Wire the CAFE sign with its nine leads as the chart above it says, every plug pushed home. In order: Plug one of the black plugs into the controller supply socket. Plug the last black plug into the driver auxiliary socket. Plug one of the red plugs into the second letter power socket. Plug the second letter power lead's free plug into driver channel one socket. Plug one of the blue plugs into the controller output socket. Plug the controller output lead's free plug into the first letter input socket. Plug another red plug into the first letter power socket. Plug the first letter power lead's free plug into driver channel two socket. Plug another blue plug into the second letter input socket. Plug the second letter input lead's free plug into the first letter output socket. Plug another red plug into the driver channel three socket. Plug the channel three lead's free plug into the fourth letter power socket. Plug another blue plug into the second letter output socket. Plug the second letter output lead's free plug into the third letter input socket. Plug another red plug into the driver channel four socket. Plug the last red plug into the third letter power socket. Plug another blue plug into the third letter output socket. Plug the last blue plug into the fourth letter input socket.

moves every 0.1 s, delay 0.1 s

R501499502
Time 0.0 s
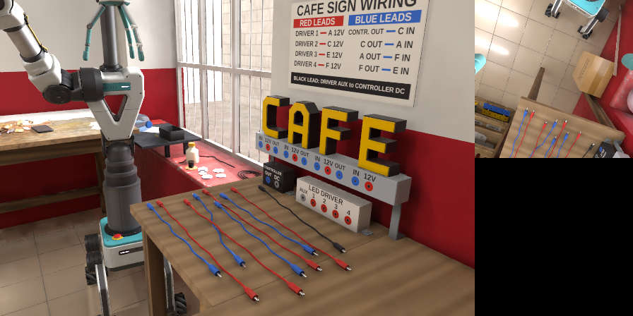C517 R411507536500600500592500540175t500404700i583548700m417548700e325462538

R501499502500504500500t500506500i495497500m505497500
R501499502500509500500t500512500i490494500m510494500
R501499501500511500500t500512500i490494500m510494500
Rt500511500i491495500m509495500
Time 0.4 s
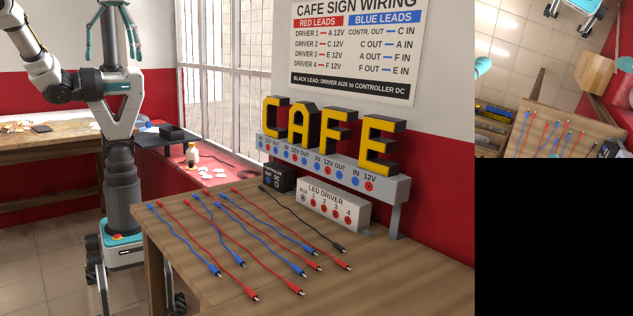C517 R411507536500600500594500533156t500415700i573542700m427542700e325462539

R500499501t500511500i490495500m510495500
Rt500511500i491495500m509495500
R500499502t500511500i491495500m509495500
Rt500511500i491494500m509494500
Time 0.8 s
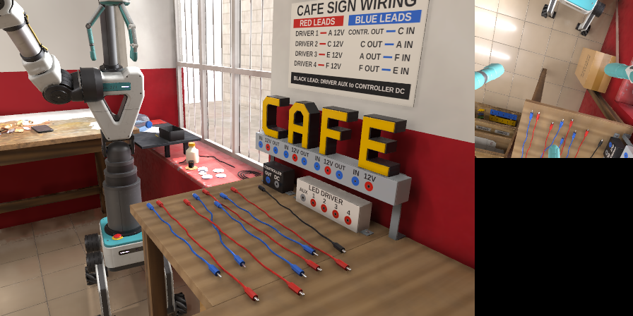C517 R411507536500600500595500531130t500430700i562536700m438536700e324462539

Rt500511500i491494500m509494500
Rt500511500i490494500m510494500
R501498503t500511500i490495500m510495500
Rt500511500i490495500m510495500
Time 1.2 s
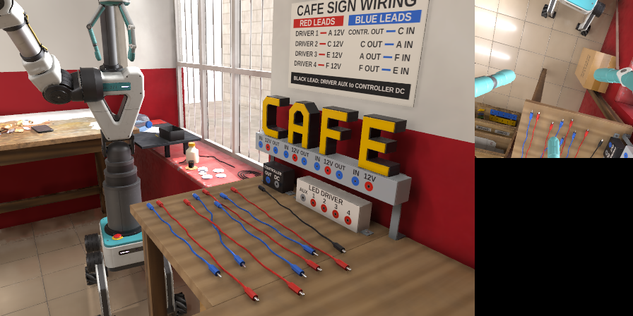C517 R411507536500600500595500531100t500445700i550528700m450528700e324462539

Rt500512500i490494500m510494500
Rt500512500i490494500m510494500
R501499502t500512500i490494500m510494500
Rt500512500i489494500m511494500
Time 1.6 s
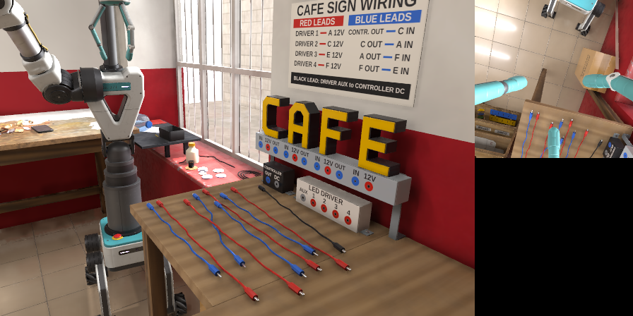C517 R411507536500600500595500531070t500460700i537521700m463521700e325461539

Rt500512500i489494500m511494500
Rt500513500i489494500m511494500
Rt500513500i489494500m511494500
R501500501t500506500i489493500m511494500
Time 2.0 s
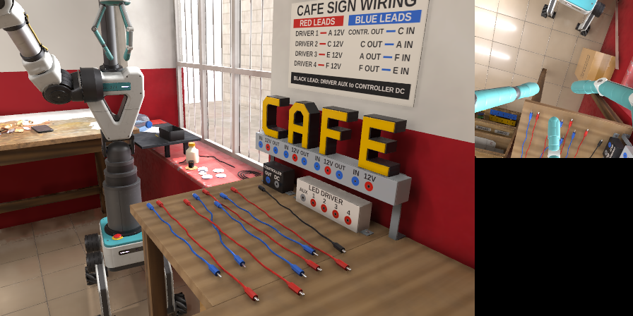C517 R411507536500600500595500531038t500477700i523514700m477514700e325461539

Rt500505500i495497500m505497500e498497500
Rt500503499i498499499m502498499e497494500
Rt500510497i490494496m510494496e496491501
Rt500501500i498499500m502499500e496490499
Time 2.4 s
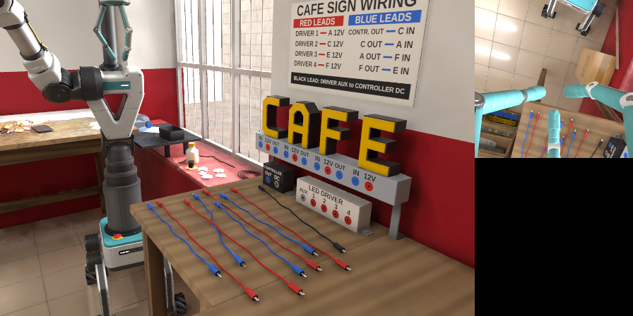C517 R411507536500600500595500531021t500484699i515509698m485509698e324459540

R501501501t500498501e496490499
Re495488499
Re495486500
Rt500499500e495484500
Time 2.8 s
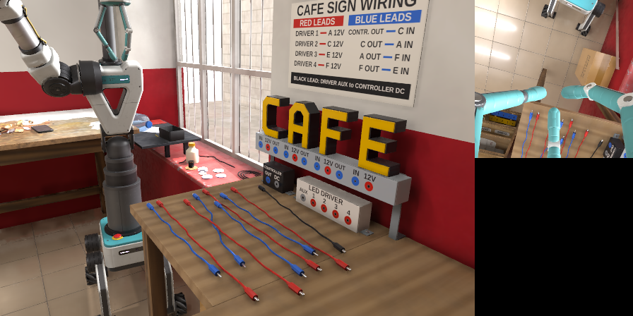C517 R412507536500600500595500531022t500483699i515509700m485509700e323455540

Re495483500
Re495483499
Re495482499
Re496481499
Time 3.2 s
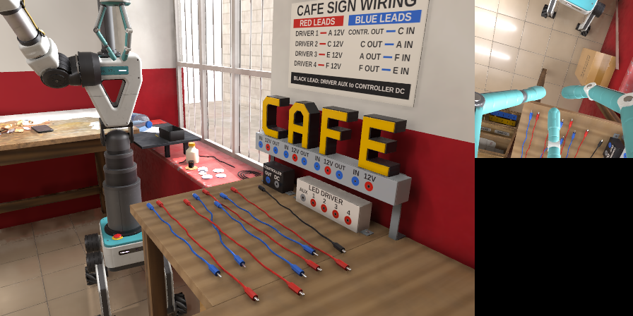C517 R412507536500600500595500531023t500482699i515509700m485509700e322449541

Re496481499
Re496481498
Re496481498
Re497481498
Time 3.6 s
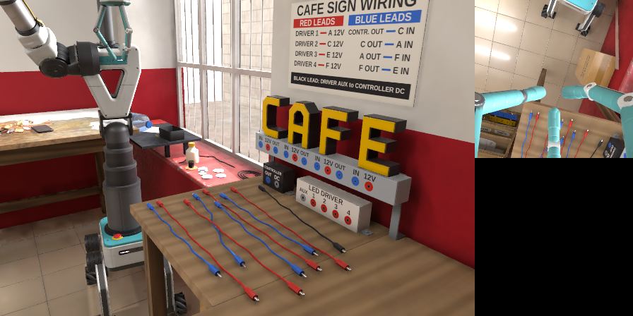C517 R412507536500600500595500531023t500482699i515509700m485509700e321444541

Re497481498
R500499502e497481498
Re498481497
Re498481497
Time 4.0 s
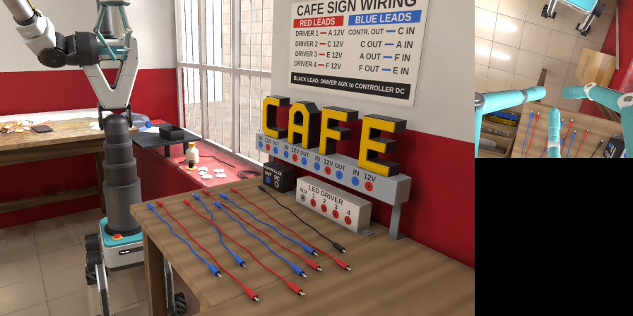C517 R411507536500600501595500531023t500482699i515509700m485509700e320435540

Re499481497
R501499502e499481497
Re499482497
Re499485496
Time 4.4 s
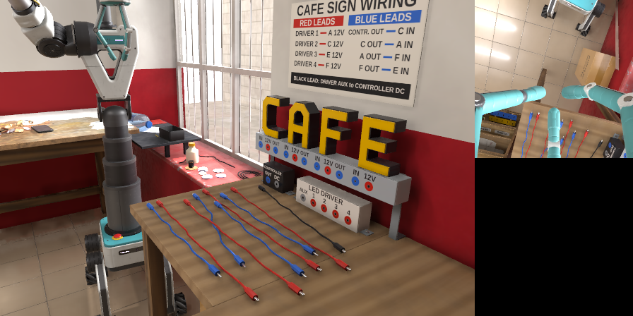C517 R411507536500600500595500531023t500482699i515509700m485509700e320430540

Re499488497
Re499491497
Re499493498
R501498502
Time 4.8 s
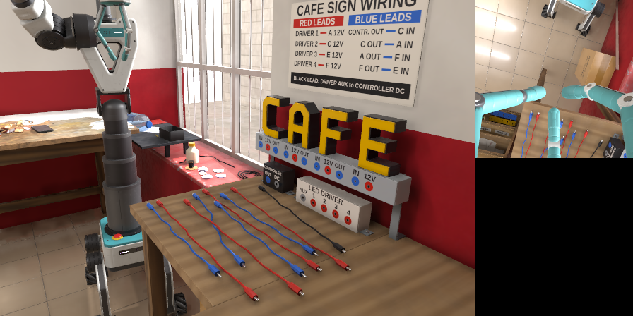C517 R411507536500600500595500531023t500482699i515509700m485509700e321425539

Re499496498
hold
hold
hold
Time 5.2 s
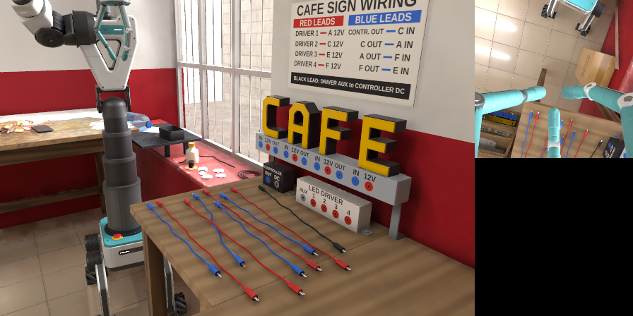C517 R412507536500600500595500531023t500482699i515509700m485509700e321423539

hold
hold
B501498502
B502494506
B503489511
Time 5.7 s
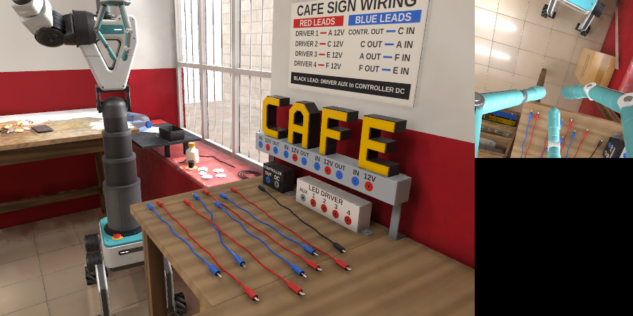C517 R412507536500600500595500531023t500482699i515509700m485509700e321423538

B505484515
B507480520
B508475525
B509471530
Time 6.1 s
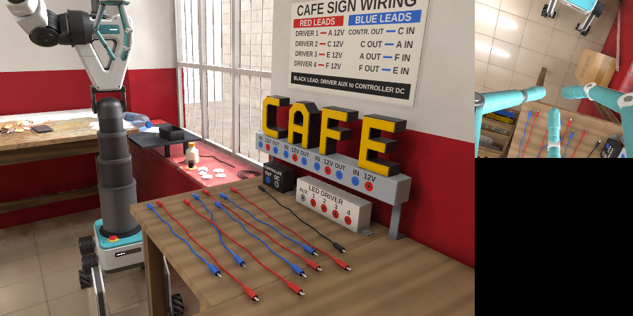C517 R411507533500600500593500536023t500482699i515509700m485509700e320423530

B511467534
B513463538
R499499500 B515459542
B516454546
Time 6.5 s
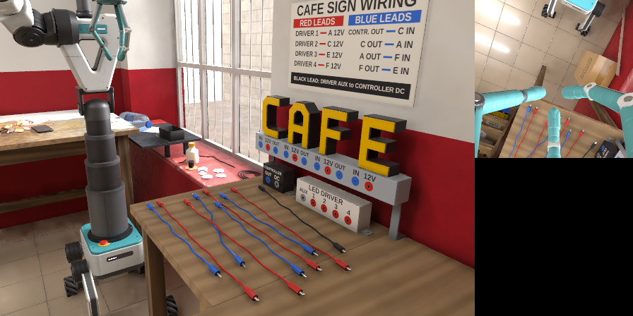C517 R411507527500600500589500546023t500482699i515509700m485509700e320423514

B518451550
B519447553
B520444557
B521441560
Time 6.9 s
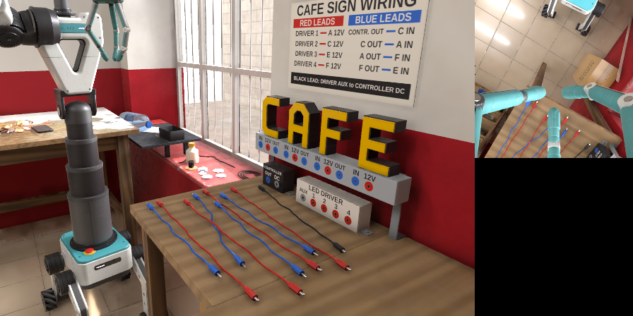C517 R411507520500600500582500557023t500482699i515509700m485509700e322423498

B523439563
B524436565
B525434568
B526432570
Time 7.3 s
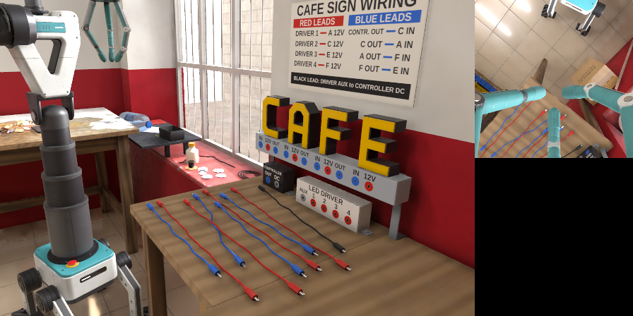C517 R413507509500600500569500573023t500482699i515509700m485509700e332423467

B527430572
B527428574
B528427575
B529426576
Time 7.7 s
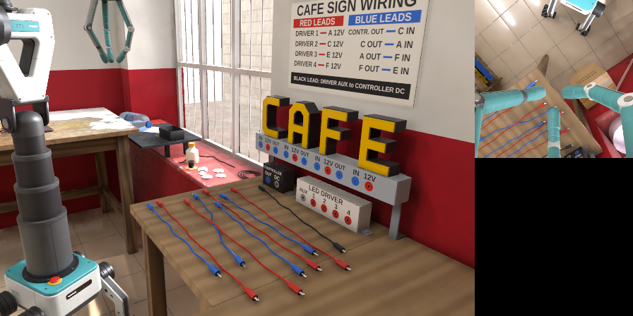C517 R418507498500600500552500585023t500482699i515509700m485509700e348423440

R500499502 B529425577
B529425577
B529425577
B529426577
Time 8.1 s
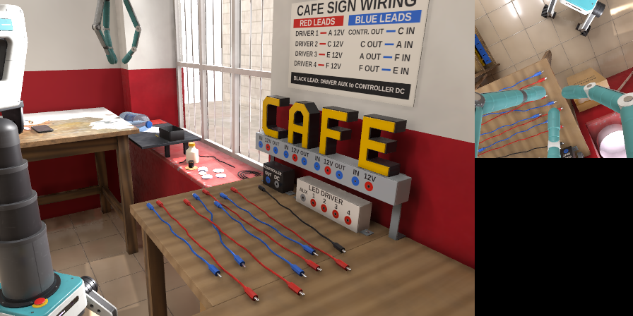C517 R425507488500600500532500595023t500482699i515509700m485509700e369423417

B528426577
B528427576
B528427574
B527429573
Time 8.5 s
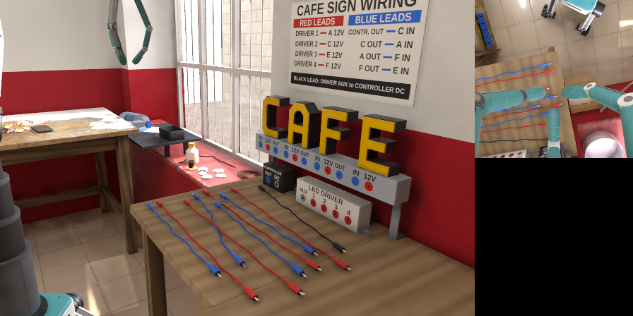C517 R433507481500600500514500599023t500482699i515509700m485509700e389423403

B526430571
B526432570
B525434567
B524437565
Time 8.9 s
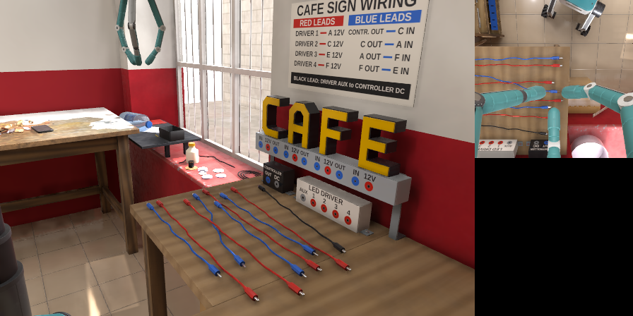C517 R444507475500600500491500600023t500482699i515509700m485509700e422423387

B522440562
B521443559
B520446556
B519449552
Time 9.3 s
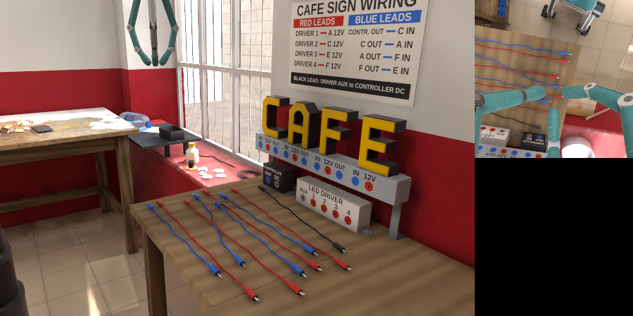C517 R453507472500600500475500597023t500482699i515509700m485509700e446423382

B517452549
B515456545
B514460541
B512464536
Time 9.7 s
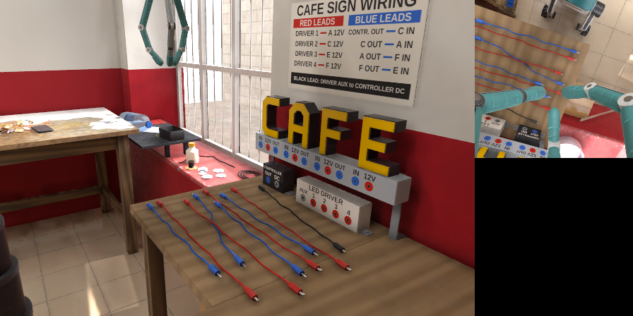C517 R461507471500600500462500593023t500482699i515509700m485509700e465423381

B511468532
B509472528
B508477523
B506482519
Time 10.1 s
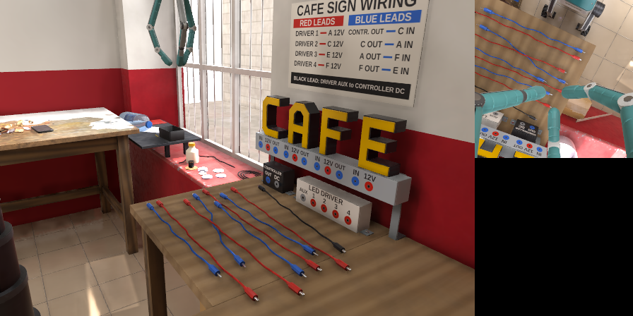C517 R466507470500600500455500589023t500482699i515509700m485509700e477423381

B504487514
B503491509
hold
hold
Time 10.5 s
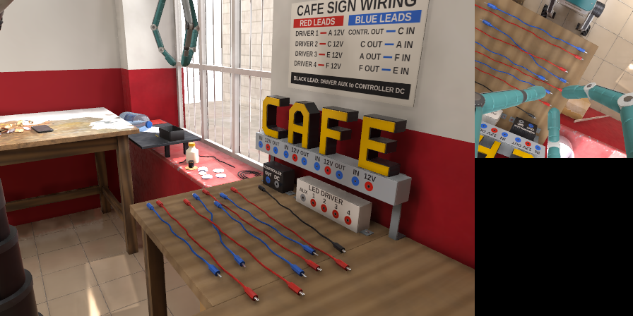C517 R467507470500600500452500588023t500482699i515509700m485509700e481423382

hold
hold
hold
hold
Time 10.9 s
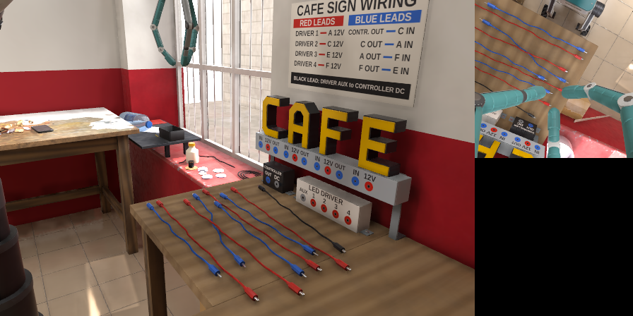C517 R467507471500600500452500588023t500482699i515509700m485509700e481423381

R506507504
R512517509500501500500
R521536516500503500500
R526552520500506500500e514524520
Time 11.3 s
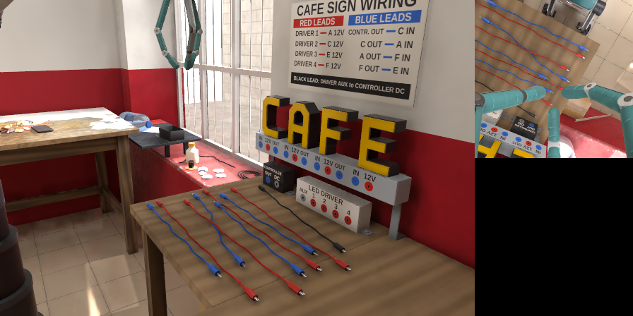C517 R470511473499600500453500588023t500482699i515509700m485509700e483426384

R528564521500508500500e515527524
R526569520500509499500e514529525
R523571518500510499500e514531525
R521571516501510499500e514534524
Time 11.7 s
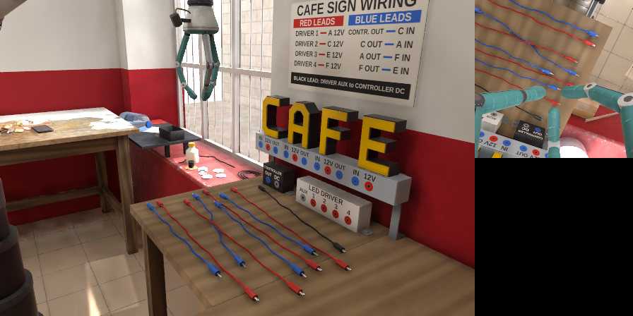C517 R480534480499600499462500592023t500482699i515509700m485509700e488435392

R518566514501508499500e512533522
R515558511501506499500e510530519
R510546508
R507534506
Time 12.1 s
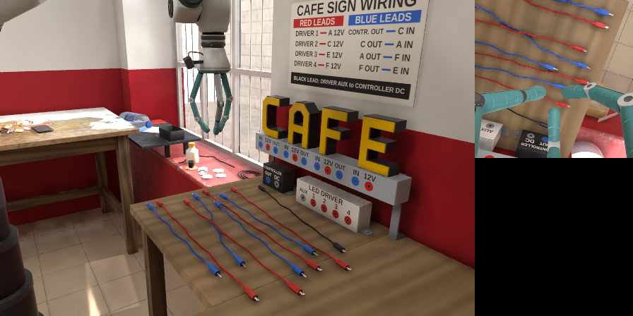C517 R485552483500600499469500595023t500482699i515509700m485509700e491443398

R504522504
R502513502
R500506501
hold
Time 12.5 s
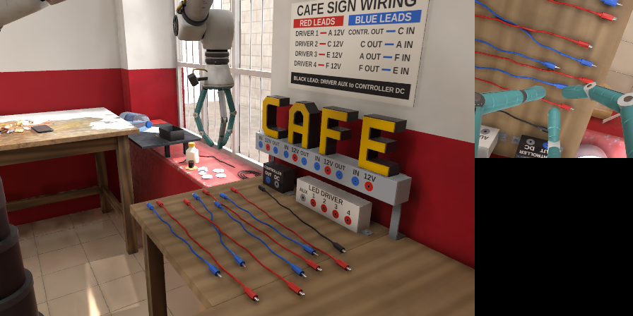C517 R487560485500600500470500595023t500482699i515509700m485509700e492449401

hold
hold
R507501505
R518504511500497499500
R533512520500491499500e502521516
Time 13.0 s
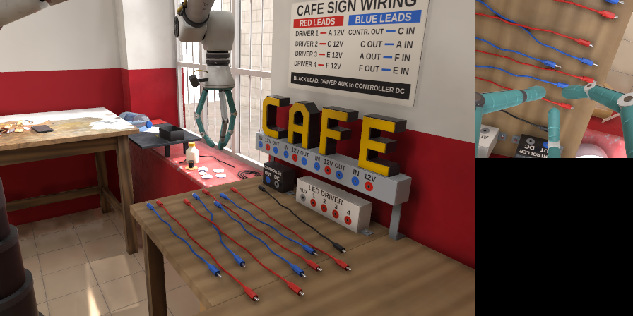C517 R489561486500600500469500595023t500482699i515509700m485509700e493450402

R543521526501483498500e503530520
R548530529501477497500e502536523
R548536528502473495500
R544542525502472495500
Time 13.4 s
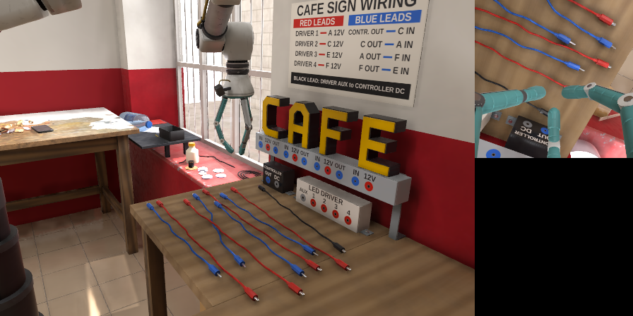C517 R505570495502600501449500586023t500482699i515509700m485509700e493461410

R540546523502472495500
R532548518501476495500e497545521
R524546514501481496500e495539520
R515539509501488496500e496533515
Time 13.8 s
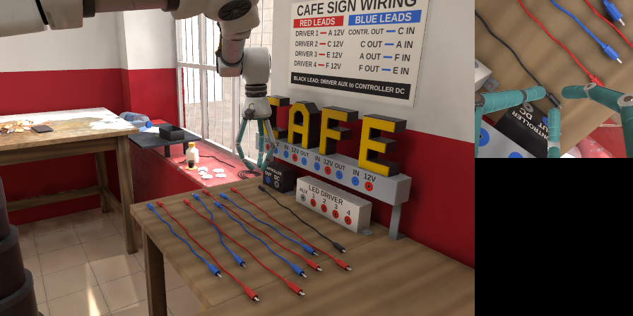C517 R517585502506600503427502568023t500482699i515509700m485509700e493476417

R508531506e496525511
R503520503e498518506
R500513501500499499500e498513504
Re499508502
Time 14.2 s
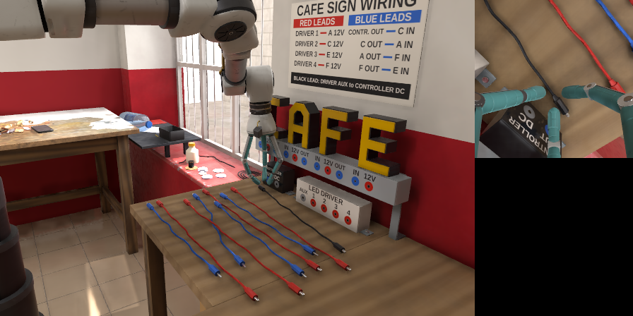C517 R520594503507600504423503564023t500482699i515509700m485509700e492482419

hold
hold
hold
hold
hold
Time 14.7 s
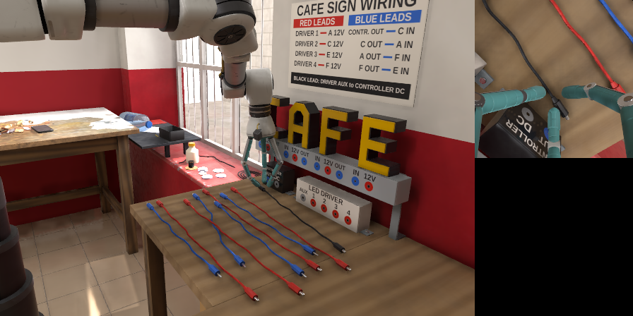C517 R519595503508600504423503563023t500482699i515509700m485509700e492483420

R502504506501497500500
R505510511501495500500
R505514511500495500500
R502514507500497500500
R500510502
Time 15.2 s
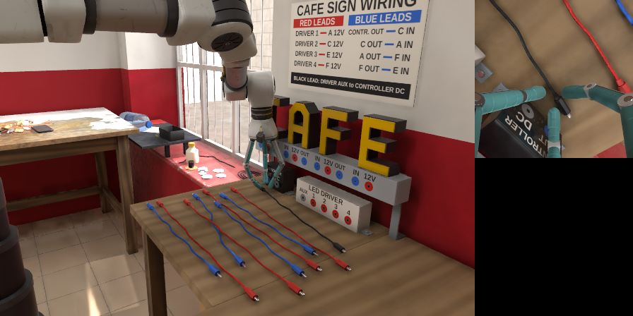C517 R521599506507600505420503560023t500482699i515509700m485509700e490488423

R499507500
R497504499500500500500
R496501498499500501500
R493499497498500502500
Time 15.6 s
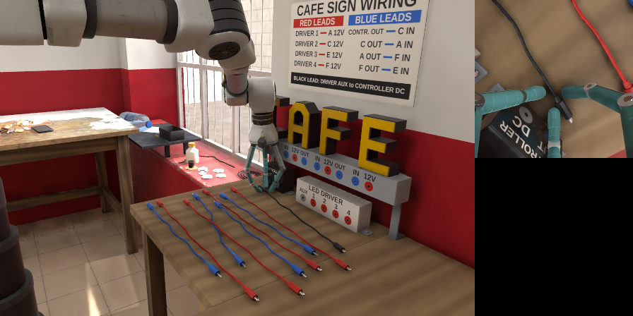C517 R521601506507600505420503560023t500482699i515509700m485509700e490489423

R491499495498500504500
R489499494497500504500
R489500494497500505500
R490499495e498501503
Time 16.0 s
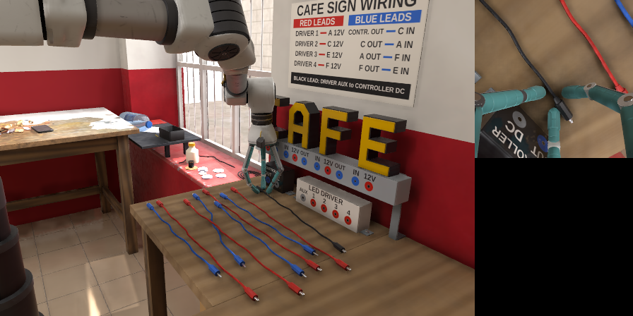C517 R518601504503600502420501559023t500482699i515509700m485509700e490490423

R492499497498500503500
R495499497
hold
hold
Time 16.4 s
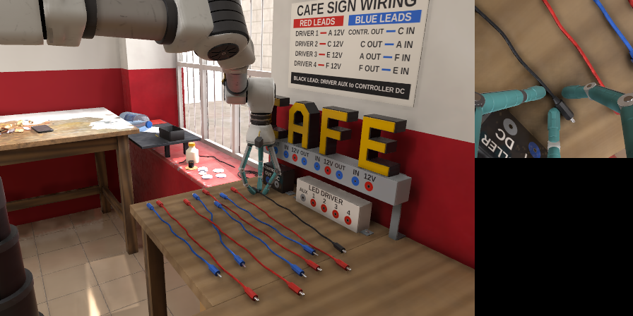C517 R516601503500600500420500559023t500482699i515509700m485509700e489490423

hold
hold
R499499501500496500500
R500499501500491500500
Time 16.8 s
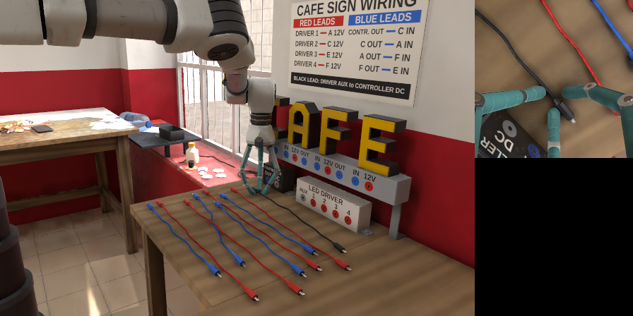C517 R516602503500600500420500559023t500482699i515509700m485509700e489490423

R500499502500488499500
R499499502500488499500
R499500502
R498500501500495500500
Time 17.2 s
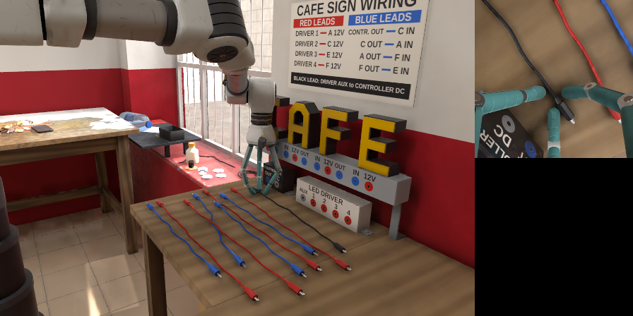C517 R516602504500600500413500549023t500482699i515509700m485509700e489491424

R499500500
hold
hold
hold
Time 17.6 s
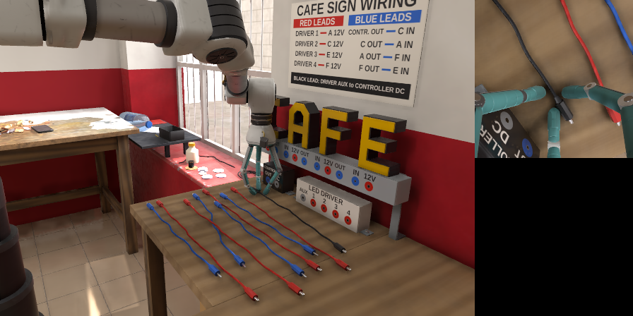C517 R516602504500600500412500547023t500482699i515509699m485509700e489491424

Rt500505500i496497500m504497500
hold
Rt500505500i496497500m504497500
Rt500505500i496498500m505498500
Rt500505500i496498500m505498500
